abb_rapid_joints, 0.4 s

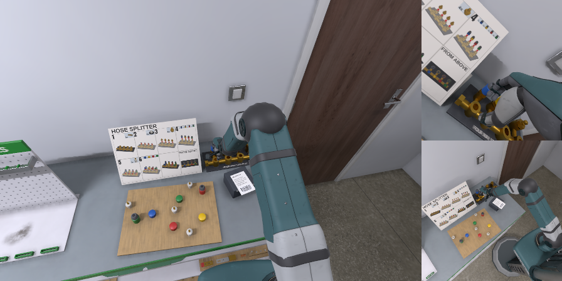R joints -10 54 97 -14 1, 679 127 137, 9 3 -100, 98 16 9, 41, tips 15 19 125, 23 75 125, 6 75 126. Torso joints 835. Base. Camera 20 171 928, 69 -1 -73, -2 -100 0
MoveAbsJ [-10.2,54.2,97.2,-13.8,1.3], vmax, fine, tool0;
g_MoveTo 40.7;
Set_thumb [15.4,19.3,124.7];
Set_index [23.4,74.9,125.2];
Set_middle [6.5,75.2,125.6];
Set_torso [835.3];
Set_base [0.0,0.0,0.0];

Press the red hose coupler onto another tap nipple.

MoveAbsJ [-16.0,52.5,110.2,-24.6,0.6], vmax, fine, tool0;
g_MoveTo 40.6;
Set_thumb [14.7,20.1,124.5];
Set_index [23.3,74.9,125.2];
Set_middle [6.4,75.3,125.6];
